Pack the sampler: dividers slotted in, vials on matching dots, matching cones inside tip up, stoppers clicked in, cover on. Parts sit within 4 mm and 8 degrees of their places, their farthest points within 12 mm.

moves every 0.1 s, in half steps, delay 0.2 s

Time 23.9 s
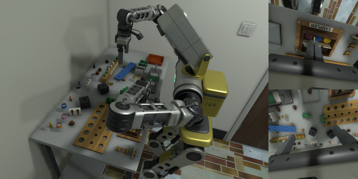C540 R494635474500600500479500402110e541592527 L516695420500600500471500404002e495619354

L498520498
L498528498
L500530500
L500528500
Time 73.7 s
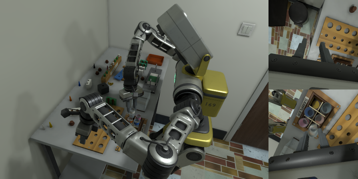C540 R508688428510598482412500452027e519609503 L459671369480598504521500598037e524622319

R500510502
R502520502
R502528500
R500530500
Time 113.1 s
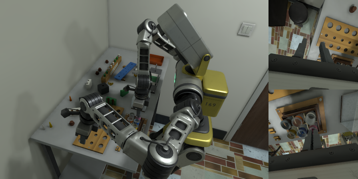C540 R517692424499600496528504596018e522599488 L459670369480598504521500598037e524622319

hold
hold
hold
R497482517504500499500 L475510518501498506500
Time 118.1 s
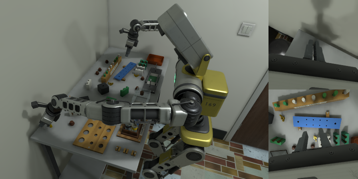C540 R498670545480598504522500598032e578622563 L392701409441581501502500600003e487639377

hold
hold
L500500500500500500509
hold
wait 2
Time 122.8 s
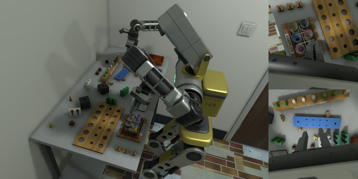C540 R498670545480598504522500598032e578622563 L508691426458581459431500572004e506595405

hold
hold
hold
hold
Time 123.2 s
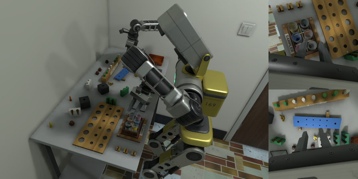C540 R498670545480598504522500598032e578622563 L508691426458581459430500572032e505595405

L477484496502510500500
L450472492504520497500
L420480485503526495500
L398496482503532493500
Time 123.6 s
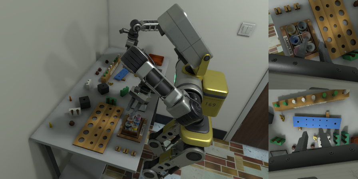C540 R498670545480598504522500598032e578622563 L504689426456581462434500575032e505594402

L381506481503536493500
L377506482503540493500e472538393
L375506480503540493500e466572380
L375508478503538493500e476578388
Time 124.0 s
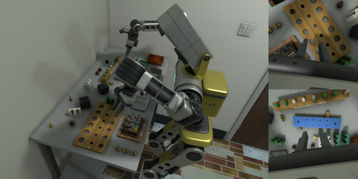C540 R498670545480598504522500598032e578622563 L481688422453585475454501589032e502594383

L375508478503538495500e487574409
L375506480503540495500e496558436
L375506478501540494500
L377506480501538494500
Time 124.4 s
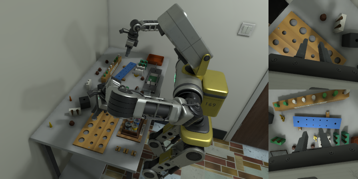C540 R498670545480598504522500598032e578622563 L454689417452587491482500598032e497609360

L382506483501536494500
L390504486501534494500
L407504489501530494500
L424504492499524496500
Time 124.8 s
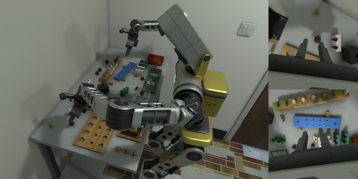C540 R498670545480598504522500598032e578622563 L428691412457590504510501600032e495618356

L447506497500518498500
L465508500500512500500
L484506501502508500500
hold
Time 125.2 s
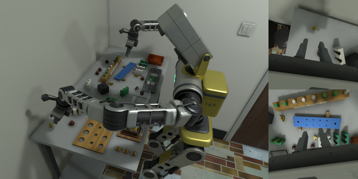C540 R498670545480598504522500598032e578622563 L414692410461591510526500597032e491626361

hold
L500500502
L494502503500498500484
L471506509
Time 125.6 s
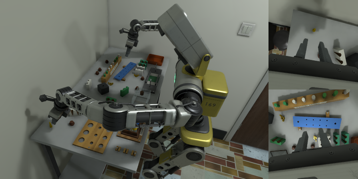C540 R498670545480598504522500598032e578622563 L413693410461591512528500596032e491628362

L450512514
L444522517498500500500
L454530516
L473532508500500502500
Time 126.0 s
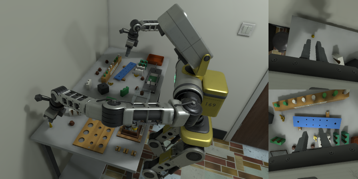C540 R498670545480598504522500598032e578622563 L405695412461592511527500596016e489631369

L490530502
L498516498
L500504500
L500500500
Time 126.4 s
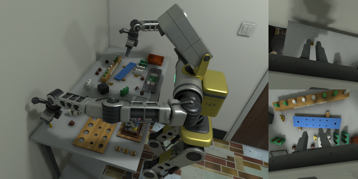C540 R498670545480598504521500598032e578622563 L400701414461591511527500596016e487639380

hold
L500500500500500500497
L500500500500500500496
hold
L500500500500500500497
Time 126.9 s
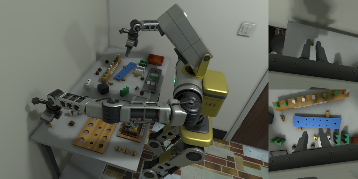C540 R498670545480598504522500598032e578622563 L400701414461591511527500596013e487639379

hold
L500500500500500500497
hold
hold
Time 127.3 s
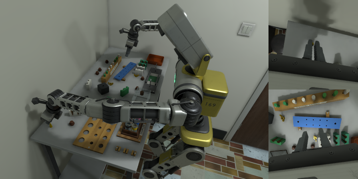C540 R498670545480598504522500598032e578622563 L400701414461591511527500596008e487639379

hold
hold
L504474499500508500500
L510448500500518500500
L532430499500530500500
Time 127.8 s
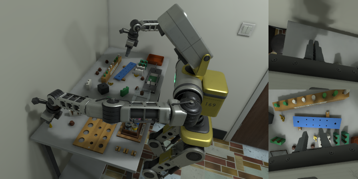C540 R498670545480598504522500598032e578622563 L400701414461591511528500596003e487639379

L558432497500540500500
L584444494500544500500
L603462495500548498500e536460401
L615476495500552498500
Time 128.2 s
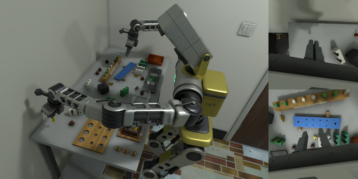C540 R498670545480598504522500598032e578622563 L409687413464591520550501586003e489630367

L625488494500554498500
L629492495502556498500
L629494495502556498500
L629494495500556498500
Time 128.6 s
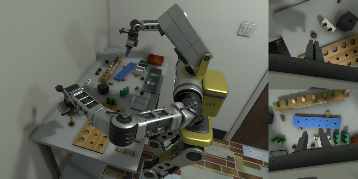C540 R498670545480598504521500598032e578622563 L435682412474591532579501561003e498624346

L629494495500556500500e546504446
L631494495500556498500e545502452
L631496495500556498500
L631496493500556498500
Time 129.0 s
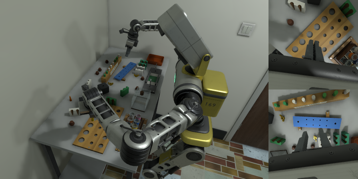C540 R498670545480598504522500598032e578622563 L462680411489591540597501524003e508626331

L629494493500556498500
L625494496500554498500
L619496495500552498500
L603502495500546498500e518500487
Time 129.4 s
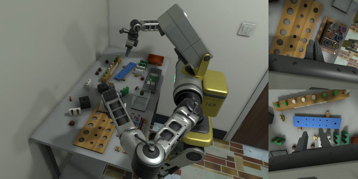C540 R498670545480598504522500598032e578622563 L490679409506591540598501483003e517628323

L585506496500538498500
L557514499500526498500
L528522499500516498500
L510518498500508498500
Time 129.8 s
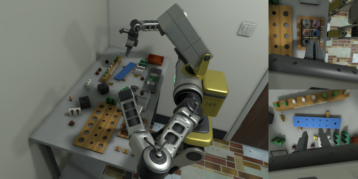C540 R498670545480598504521500598032e578622563 L511679409518591536588501453003e522629320

L504508499
hold
hold
L498510500
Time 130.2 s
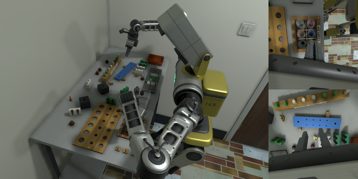C540 R498670545480598504522500598032e578622563 L513682408521591535586500449003e521630320

L498522500
L500528500
L500530500
L500530500
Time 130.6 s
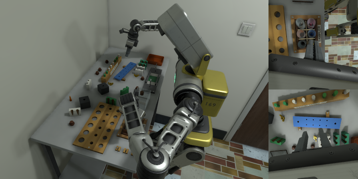C540 R498670545480598504522500598032e578622563 L513685408521591535586500449003e521631320

L500524500
L500514500
hold
hold
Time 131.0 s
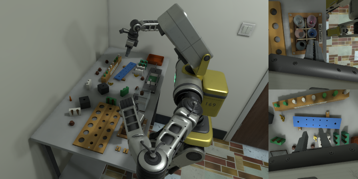C540 R498670545480598504522500598032e578622563 L513691409521591535586500449003e520633320

hold
L500498500500500500529
hold
hold
hold
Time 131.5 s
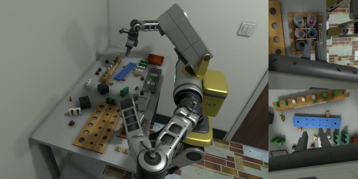C540 R498670545480598504522500598032e578622563 L513691408521591535586500449027e520633320

hold
hold
L481486509502492500500
L459472523504482497500
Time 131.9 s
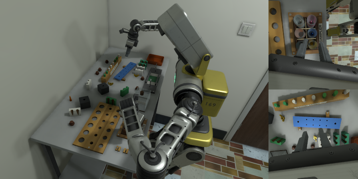C540 R498670545480598504522500598032e578622563 L513691408521591535586500449032e520633320

L433480537504472497500
L413496549506464497500e457484535
L398504555506460499500e452484542
L392504558506458499500e451490547
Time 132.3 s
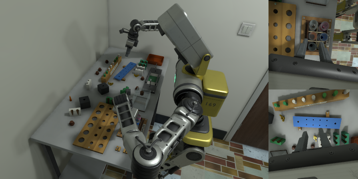C540 R498670545480598504522500598032e578622563 L502687414516590540593500463032e517631323

L392506560506456499500e452494551
L390506561508456501500e453494558
L390506561509456503500
L390506561507456503500
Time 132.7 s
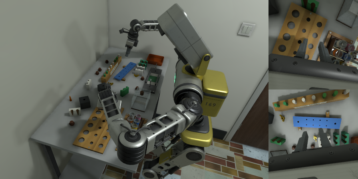C540 R498670545480598504522500598032e578622563 L479688427504588547600499494032e506629334

L390506561507458503500
L390506559507458503500
L390506559507456503500
L390506561507456503500e470498588
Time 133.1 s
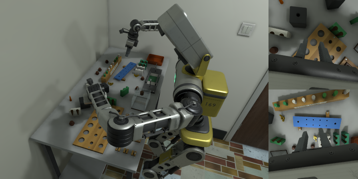C540 R498670545480598504522500598032e578622563 L455690440487586550597500525032e496629348

L396506558507458505500
L403504552505462505500
L420504542505468505500
L435504535503474506500
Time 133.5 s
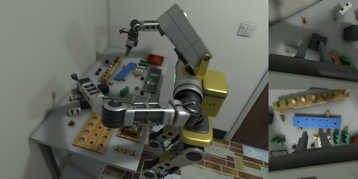C540 R498670545480598504522500598032e578622563 L433691453470583547584499554032e489629366

L451506524503480504500
L468506517502486502500
L483504507
L494502501
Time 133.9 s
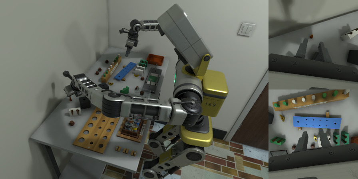C540 R498670545480598504522500598032e578622563 L420692460460581543573500568032e488633381

hold
hold
L486508514498500500484
L472518529
L477530530500500500500
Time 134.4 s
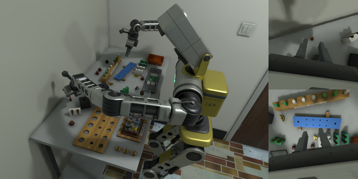C540 R498670545480598504522500598032e578622563 L419692461460581543572500569032e487634384

L485534517
L491530508
L496524503
hold
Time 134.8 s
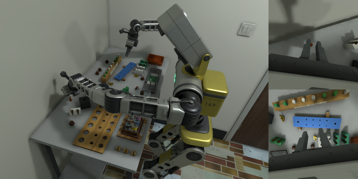C540 R498670545480598504522500598032e578622563 L414698466460581542572500569016e488640394

L500504500
hold
hold
L500500500500500500497
L500500500500500500496
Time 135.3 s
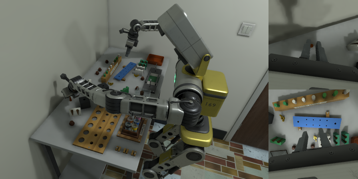C540 R498670545480598504522500598032e578622563 L413701466459581542572500569016e489642396

hold
L500500500500500500497
hold
L500500500500500500497
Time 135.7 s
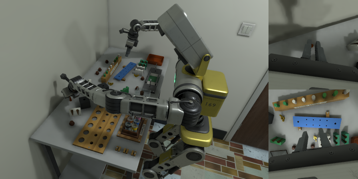C540 R498670545480598504522500598032e578622563 L413701466459581542572500569009e489642396

hold
hold
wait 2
L502472498500504500496
L509444494500512500500
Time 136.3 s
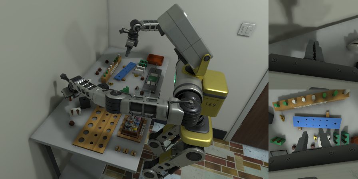C540 R498670545480598504522500598032e578622563 L413701466459581542572500569004e489642396

L534428482500520500500
L560430470500526500509
L586444455500530500500
L607462448500534498500
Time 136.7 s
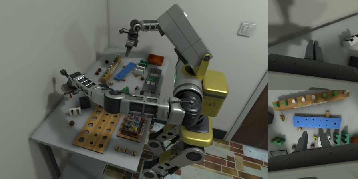C540 R498670545480598504522500598032e578622563 L417691465463581546578500563003e488636389

L616478442500536498509
L618488442500536498500e529484394
L618494442500536498500e535490403
L620494440500536498500
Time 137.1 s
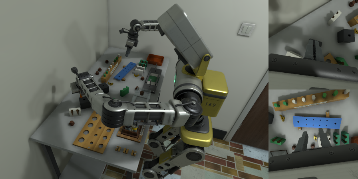C540 R498670545480598504521500598032e578622563 L438682454474581553590501543004e490628364

L620496440500536498500
L620494442500536498500
L620494442500536498500
L620494440500536498500e556508432
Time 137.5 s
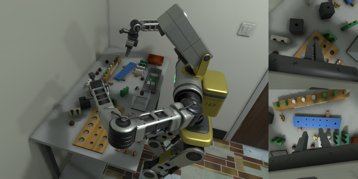C540 R498670545480598504522500598032e578622563 L463680441489581558598501518004e499628344

L616494442500536498500e558506436
L611494445500534498500
L596500454500530498500
L577508463500524498500
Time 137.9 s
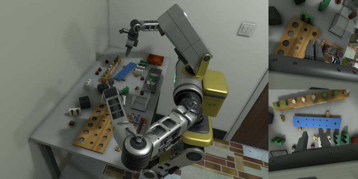C540 R498670545480598504522500598032e578622563 L489678428504581559600501492004e511630328

L549518476500516498500
L524524488500510500500
L509516494
L502506500
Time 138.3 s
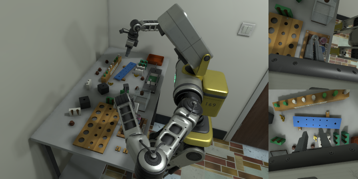C540 R498670545480598504522500598032e578622563 L505680420515581557597500474004e520633320

hold
hold
L498510500
L498520498498502498500
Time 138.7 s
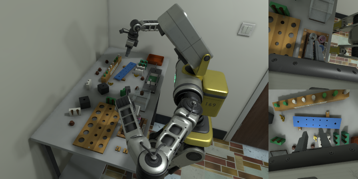C540 R498670545480598504522500598032e578622563 L507682420516581557596501472004e521634320

L500526498
L500530500500500500500
L500530500
L500524500
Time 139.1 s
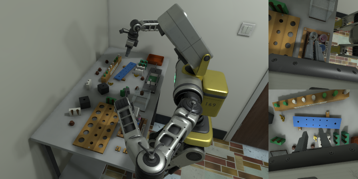C540 R498670545480598504522500598032e578622563 L506686420517581556596500471004e520635320

L500514500
hold
hold
hold
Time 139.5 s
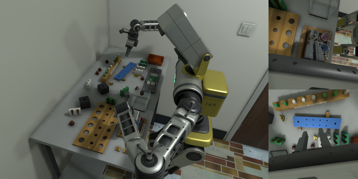C540 R498670545480598504522500598032e578622563 L506691420517581556596500472004e519636321

L500500500500500500528
hold
hold
hold
hold
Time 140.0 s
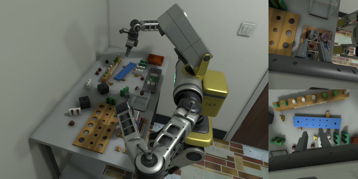C540 R498670545480598504522500598032e578622563 L506691420517581556596500472032e519636321

hold
L478484500494500501500
L451472498488500504500e473478523
L423480499483500505500e458472537
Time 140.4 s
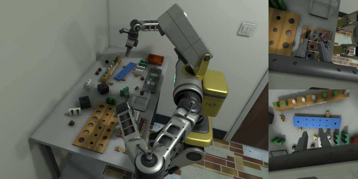C540 R498670545480598504522500598032e578622563 L506691420517581556596500472032e519636321

L400498498479500506500e449476545
L386506496475500508500e443480558
L378508496473500508500e440482569
L376510496473500508500e445482572
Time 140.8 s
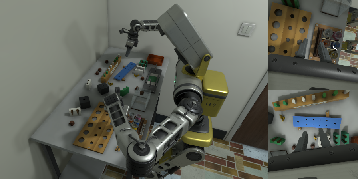C540 R498670545480598504522500598032e578622563 L491687419514588546596500472032e511632328

L376510496475500508500
L374508496475500508500
L376508496473500510500
L380510495473500510500
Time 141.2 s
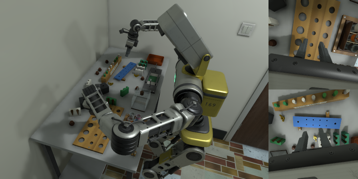C540 R498670545480598504522500598032e578622563 L464689418509595528596499472032e499628343

L390514496477500508500
L408520497481500507500
L431528497483500507500
L455532497487500506500
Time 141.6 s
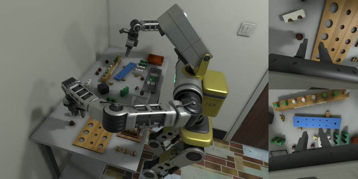C540 R498670545480598504522500598032e578622563 L438691418504599510596499472032e490629364

L477530498490500504500
L492518499
L498508500498500502500
hold
